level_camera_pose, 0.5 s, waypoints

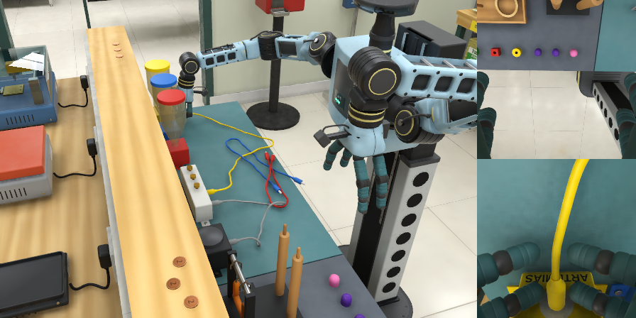R -217 875 1526, -21 98 -7, 30 0 -95, 18, tips 19 -19 110, 19 15 109, -19 18 109, -19 -18 109. L 218 523 676, 0 100 0, -32 0 95, 112, tips 19 66 131, 19 -66 131, -19 -66 131, -19 66 131. Base. Camera 1690, 0 57 82, 100 -1 0
R446719632479598493530500405018t500500500i500500500m500500500r500500500 L554631419500600500468500595112t500500500i500500500m500500500r500500500 B500500500

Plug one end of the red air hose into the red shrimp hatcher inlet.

R446719632479598493530500405039t500491502i500512502m500510502r500490502
